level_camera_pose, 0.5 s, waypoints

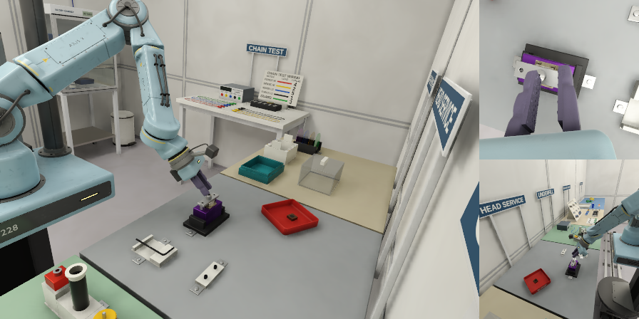R -53 377 660, 63 78 -7, -12 1 -99, 20. Camera 498, 4 39 92, 99 -10 0
R487594415563578493488501401020

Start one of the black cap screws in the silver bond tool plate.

R489594406535586464428500431020
